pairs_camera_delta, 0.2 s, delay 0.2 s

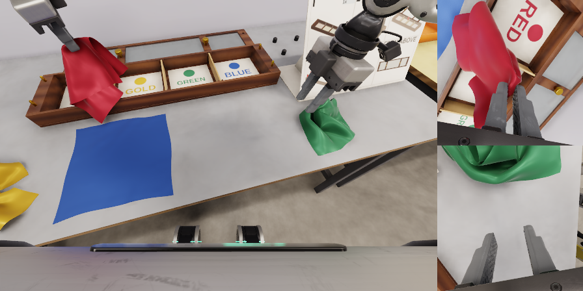R 212 -106 411, -17 56 81, 26 82 -51, 34. L -345 -240 400, -10 27 96, -54 -82 18, 9. Base. Head 0 58. Camera 406, 0 -53 -85

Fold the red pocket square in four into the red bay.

R: position x=+0 y=+0 z=+0 | L: position x=-58 y=-21 z=+13 rotation rx=+3.6 ry=+1.9 rz=+11.0 grip=-5
